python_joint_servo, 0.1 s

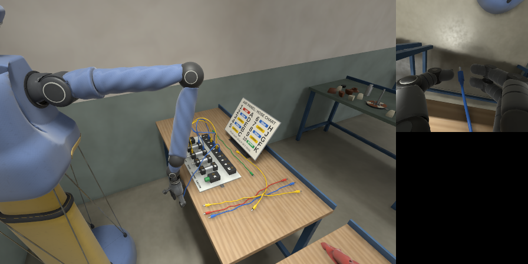R joints -8 97 -94 115 13 -20 58, -13 -692 794, 0 -4 -100, 89 46 -2, 30, tips 0 -27 159, 15 25 160, -15 26 161. Torso joints 922. Base. Camera -796 -773 1847, 82 -6 -57, -8 -100 -2
arm.servo_j([-0.143, 1.693, -1.643, 2.001, 0.229, -0.345, 1.019])
arm.gripper.move(0.030)
arm.move_thumb(0.000, -0.027, 0.159)
arm.move_index(0.015, 0.025, 0.160)
arm.move_middle(-0.015, 0.026, 0.161)
torso.move(0.922)
base.move(0.000, 0.000, 0.000)

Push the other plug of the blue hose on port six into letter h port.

arm.servo_j([-0.143, 1.683, -1.644, 1.981, 0.240, -0.338, 1.028])
arm.move_index(0.015, 0.026, 0.161)
